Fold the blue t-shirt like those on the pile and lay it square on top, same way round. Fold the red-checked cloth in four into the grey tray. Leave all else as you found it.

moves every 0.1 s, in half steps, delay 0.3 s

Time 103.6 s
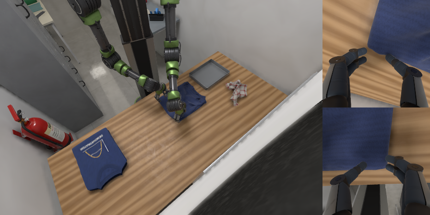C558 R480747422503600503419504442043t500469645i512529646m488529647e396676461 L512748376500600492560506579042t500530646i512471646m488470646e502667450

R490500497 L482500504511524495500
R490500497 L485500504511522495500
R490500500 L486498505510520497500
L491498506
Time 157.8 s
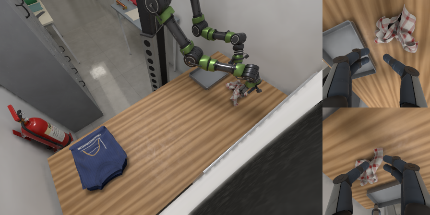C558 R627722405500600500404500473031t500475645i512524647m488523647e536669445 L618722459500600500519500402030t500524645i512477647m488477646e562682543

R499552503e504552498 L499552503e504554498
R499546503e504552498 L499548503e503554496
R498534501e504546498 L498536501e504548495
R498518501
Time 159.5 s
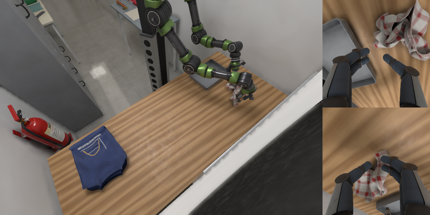C558 R628742406500600501400500495022t500480645i512519646m488519646e535688448 L618737458500600500519500402030t500524645i512477647m488477646e562700543

R493542508499534498500
R491536509499528498500
R495524507499518498500
R496512505500510500500
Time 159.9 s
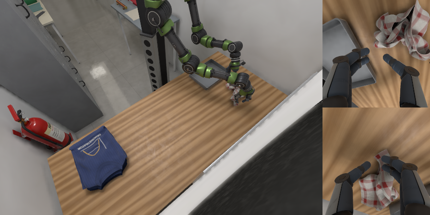C558 R628750407499600500402499518024t500479645i512520647m488520647e534690450 L618737459500600500519500402030t500524645i512477647m488477646e562700543

hold
hold
hold
hold
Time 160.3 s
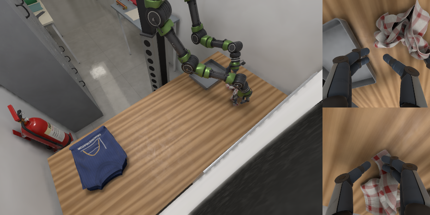C558 R628754408500600500405500530025t500479645i512520647m488520647e533691452 L618737459500600500519500402030t500524645i512477647m488477646e562700543

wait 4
R498506501500498500500
R498514501500494500500
R496520502500492500500
R496520502499492498500
R496514502499494498500
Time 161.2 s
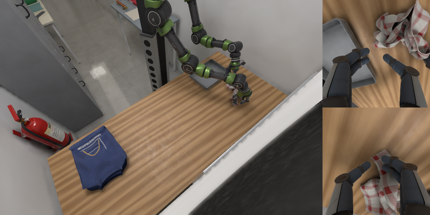C558 R627755408500600500405500531025t500479645i512520647m488520647e533691452 L618737458500600500519500402030t500524645i512477647m488477646e562700543

R498508501
hold
hold
R498498501
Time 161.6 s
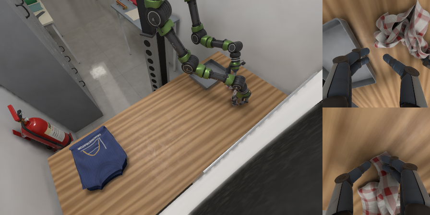C558 R627758408500600500404500527025t500479645i512520647m488520647e533691452 L618737458500600500519500402030t500524645i512477647m488477646e562700543

hold
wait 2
R498500501
R499504503
R499506503
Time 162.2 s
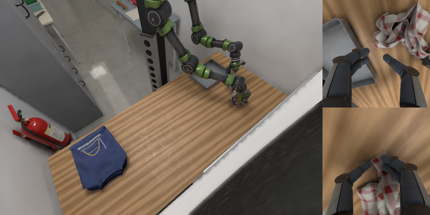C558 R627759408500600500403500526025t500479645i512520647m488520647e533691452 L618737458500600500519500402030t500524645i512477647m488477646e562700543

R499506503
R498508501
R498506501i500501500
hold
hold
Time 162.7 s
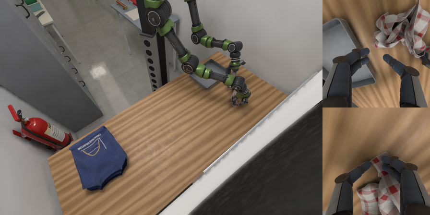C558 R627759408500600500403500526025t500479645i512520647m488521646e534691452 L617737459500600500519500402030t500524645i512477647m488477646e562700543

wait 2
R496504502t500505500i500496500m500496500
R495504503
R493504504t500505500m500496500
Rt500505500i500496501m500496501
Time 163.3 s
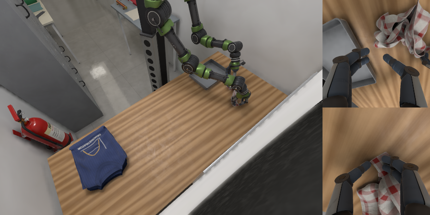C558 R627759408500600500403500526025t500479645i512520646m488521646e534690451 L618737459500600500519500402030t500524645i512477647m488477646e562700542

R493504504t500505500
R492504502t500505500i500496501m500496501
R490506503t500505500i500495500m500495500
Rt500505500i500495500m500495500
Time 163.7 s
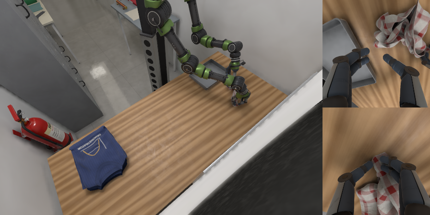C558 R627759408500600500403500526014t500485646i512516646m488516646e533691452 L618737459500600500519500402030t500524645i512477647m488477646e562700542

R492506502t500506500i500495500m500495500
R492506502t500506500i500495500m500495500
R493504504t500506500i500495500m500495500
Rt500506499i500495500m500495500
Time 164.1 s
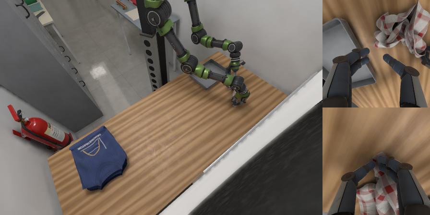C558 R626759408500600500403500526003t500491646i512511646m488511647e532692452 L617737459500600500519500402030t500524645i512477647m488477646e562700542

R495506503i500495500m500495500
Rt500502499i500494500m500495500
Ri500499499m500494499
Rt500508497i500495498m500495498
Rt500519490i500486493m500487493
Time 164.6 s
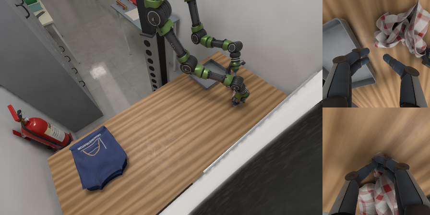C558 R625759408501600500403501526000t500495646i512507647m488507647e532692452 L618737459500600500519500402030t500524645i512477647m488477646e562700542

Rt500528482i500479489m500480489
Rt500529479i500477487m500478487
Rt500527481i500479488
hold
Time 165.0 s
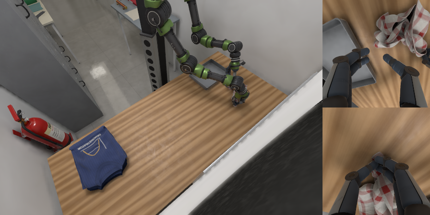C558 R625759408501600500403501526000t500497646i512505646m488504646e531692452 L618737459500600500519500402030t500524645i512477647m488477646e562700542

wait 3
R496494502
R496484502499498503500
R496474502t500523484
R498464501500496500500
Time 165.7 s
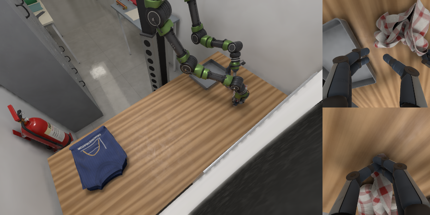C558 R625760408501600500403501526000t500502643i512501645m488502645e531692452 L618737459500600500519500402030t500524645i512477647m488477646e562700542

R496462502500496500500
R496460500500496500500
R496464502500496500500
R498468501
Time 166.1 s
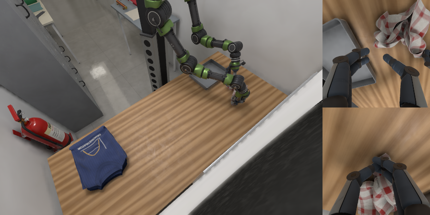C558 R625756408500600500403500525000t500503642i512500644m488500644e531693453 L618737458500600500519500402030t500524645i512477647m488477646e562700543

R498478501
Rt500494502i500503501m500503501
Rt500493502i500504502m500504502
Rt500497500i500501501m500501501
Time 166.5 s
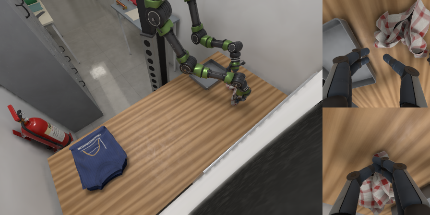C558 R624750408500600500403500523000t500503642i512500644m488500644e530693453 L618737459500600500519500402030t500524645i512477647m488477646e562700543

Rt500502498i500498499m500497499
Rt500498500i500501500m500501500
Rt500496501i500503501m500503501
hold
R498498501500496500500t500492502i500507502m500507502
R498500501500490500500t500482503i500518503m500517503
R498500501500484500500t500474503i500521502m500521502
R500500500500478500500t500476501i500523501m500523501
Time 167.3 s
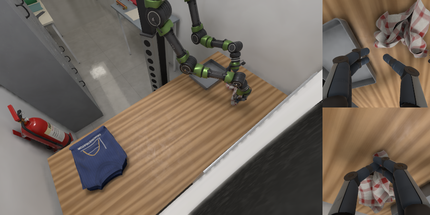C558 R624749408500600500403500523000t500499642i512502645m488502645e530693453 L618737458500600500519500402030t500524645i512477647m488477646e562700543

R500500500500474500500t500486500
R499500498500472500500i500508500m500508500
R497500499500472500500t500499500
R499500498500474500500m500500499
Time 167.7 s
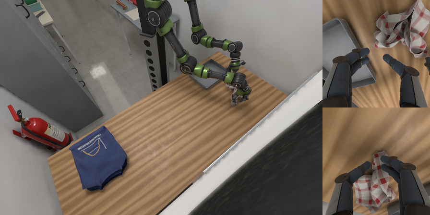C558 R624750408500600500401500515028t500476645i512521647m488521648e531693452 L618737458500600500519500402030t500524645i512477647m488477646e562700543

R500500500500476500500i500500499
R500500500500478500500i500499499
R498500501
Rt500501501i500499500m500499500
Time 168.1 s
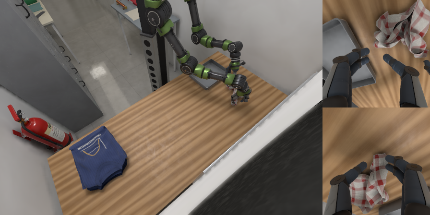C558 R624750407500600500400500500042t500470645i512529647m488529647e531692450 L618737458500600500519500402030t500524645i512477647m488477646e562700543

R498498501500496500500
Rt500501500
hold
hold
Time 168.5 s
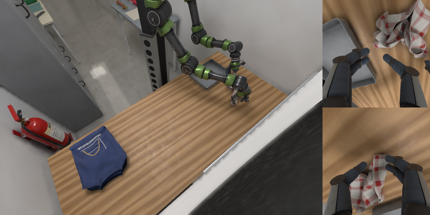C558 R624750407500600500400499490041t500470645i512528646m488528647e532691449 L618737458500600500519500402030t500524645i512477647m488477646e562700543

R495492498t500495500i500505500m500505500 L506496506503506496500
R491486496499498498500 L514494508505510493500
R485480494 L520494512505516488500
R484478493499498498500 L525492512507518487500
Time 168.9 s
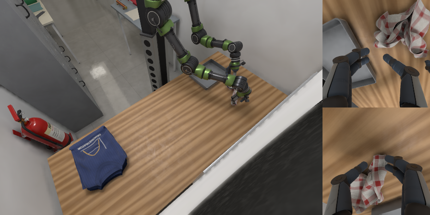C558 R624750407499600500401499489039t500471645i512528647m488527647e532691449 L618737459500600500519500402030t500524645i512477647m488477646e562700543

R482478492499496498500 L525492512507520484500
R484478491 L527492512507522484500
R483478489497496499500 L530492513509524484500
R480476488497496499500 L532492512509526484500
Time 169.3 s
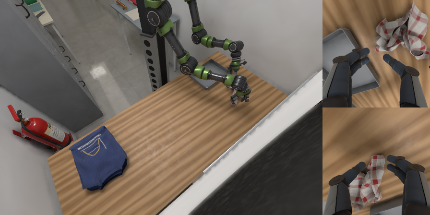C558 R623748406500600499401500488048t500467645i512532647m488532647e531692449 L621736460506600503510503401030t500524645i512477647m488477646e563699542

R477476488497496499500 L535492513509528484500
R477476488497494499500 L535494513509528484500
R478476489497494499500 L536492512510530481500
R476476490497494499500 L535492510510530481500
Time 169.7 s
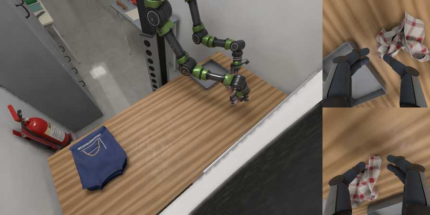C558 R620744404501600498401501486049t500467645i512532647m488532647e529693449 L626735462516598507497507400030t500524645i512477647m488477646e564699541

R475474488499494498500 L537492509510532481500
R473474488498494496500 L537492509510534481500
R473474488496494497500 L538492506510536481500
R471474489496494497500 L538492506510536481500
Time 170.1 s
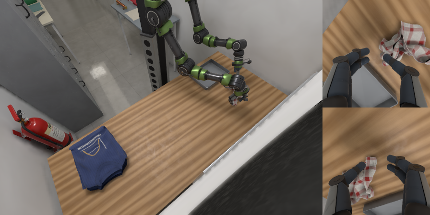C558 R616740402502600497402501483049t500467645i512532647m488532647e527694449 L633734464528596509481514403030t500524645i512477647m488477646e566698541

R471474489496494497500 L537492505510536481500
R471474489496494497500 L537494505512538480500
R471474489496494497500 L536494503512540480500
R469474490497492499500 L537492500510540481500
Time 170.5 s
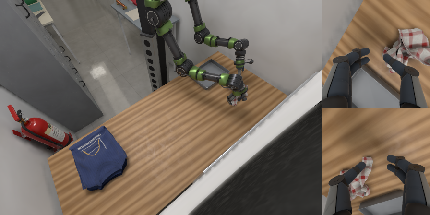C558 R612736399504600495402503479049t500467645i512532647m488532647e524695449 L640733464539592507464522409030t500524645i512477647m488477646e567697540

R466474489496492500500 L536494499511540483500
R467476491495492498500 L533494498509542484500
R467474491495492498500 L532496496509542484500
R467476491496492497500 L529496495508544482500
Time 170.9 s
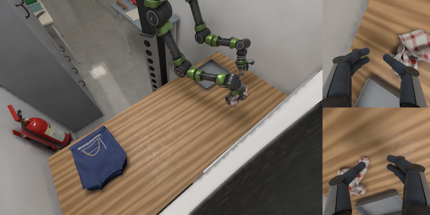C558 R607732397505600494403503475049t500467645i512532647m488532647e521696449 L646732464550586503448533421030t500524645i512477647m488477646e569696539

R466476492496492497500 L527496492508544482500
R467476493496492497500 L525496491509544484500
R465476494495492498500 L525496491509544484500
R465476494495492498500 L522500490507544484500
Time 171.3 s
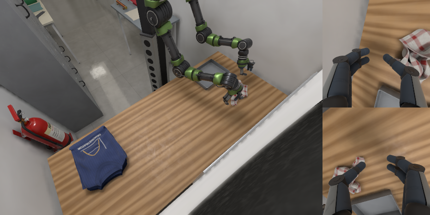C558 R602729395507599491404504471049t500467645i512532647m488532647e518698449 L652731463558581494435542437030t500524645i512477647m488477646e571695539

R465478494495492498500 L519502489507546484500
R465478494494492497500 L515502490507546487500
R463478495494492497500 L513502491507546487500
R464478497494492497500 L510502490507546487500
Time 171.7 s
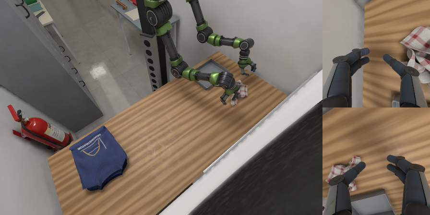C558 R596725394509599489406504466049t500467645i512532647m488532647e515699449 L656731461563576482426552457030t500524645i512477647m488477646e573694538

R465480499495492498500 L509504488505544488500
R465482499495492498500 L506506490505544488500
R465482499495490498500 L503506489505544488500
R466482501495490498500 L501508490503544489500
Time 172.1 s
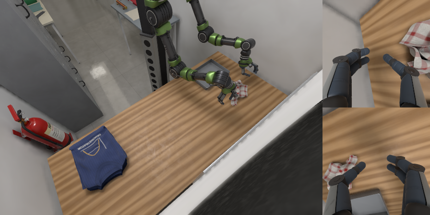C558 R591722393511598486408505462049t500467645i512532647m488532647e512700450 L658732458562572469422559480030t500524645i512477647m488477646e575694538

R466482501495492498500 L499508489504544491500
R466484501495492498500 L496510493504544491500
R467484502494492497500 L494510494502544492500
R467486502494492497500 L493510495502542492500
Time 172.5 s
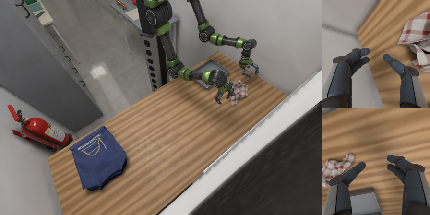C558 R585719392513598483410505457049t500467645i512532647m488532647e509701451 L659733456557569456423564501030t500524645i512477647m488477646e576693538

R468486504493492499500 L490510494501542493500
R468486504493492499500 L488510495502540495500
R470486503493492499500 L489512497502540495500
R471488505495492498500 L487512498502538495500
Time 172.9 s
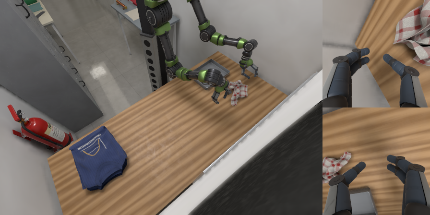C558 R580717392515597481412504453049t500467645i512532647m488532647e506703452 L658735454548568444429567521030t500524645i512477647m488477646e578692539

R471490505495492498500 L487514501502536495500
R473492506495494498500 L485512502500536496500
R473492506495494498500 L485514502500534496500
R473494506495494498500 L486512503498534496500
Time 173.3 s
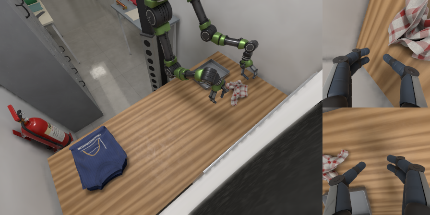C558 R575715392517596478414503449049t500467645i512532647m488532647e503704454 L656737453536567435438569536030t500524645i512477647m488477646e580691538

R476494506495494498500 L486512503498532496500
R478494505496494500500 L486512503499530498500
R479494507496494500500 L485512506499528498500
R479496507496494500500 L485514506499526498500
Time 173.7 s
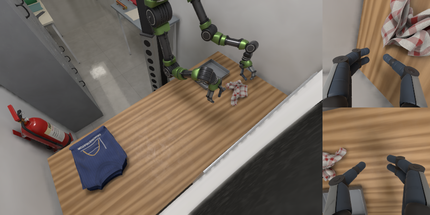C558 R571714393519595475416502445049t500467645i512532647m488532647e501704456 L653740453524566429448571548030t500524645i512477647m488477646e581690539

R481498506 L486514508499524498500
R482498505497496499500 L488512507499522498500
R489498504497498499500 L491508505
hold
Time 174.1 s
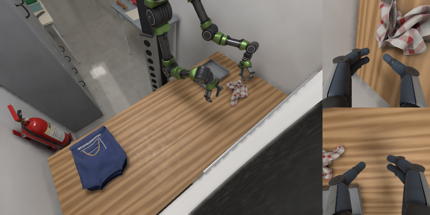C558 R568713393520594474418501443049t500467645i512532647m488532647e499705458 L651742453513565425457572555030t500524645i512477647m488477646e582690539

L496500502
hold
hold
L503506494
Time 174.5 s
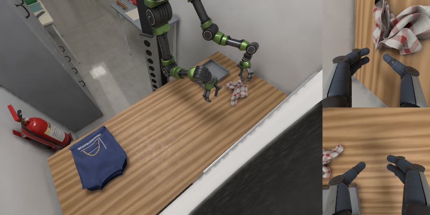C558 R566713394520594473419501442049t500467645i512532647m488532647e498706459 L650743454508565424461572558030t500524645i512477647m488477646e583689539

L509512484
L514516476499500498500
L516516475
L515516478
L512514480
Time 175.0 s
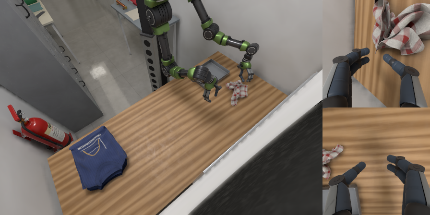C558 R566713394520594473419500442049t500467645i512532647m488532647e497706459 L651745452508565424462572558030t500524645i512477647m488477646e584688538

L509516484
L507514484
L506514485
L503512485
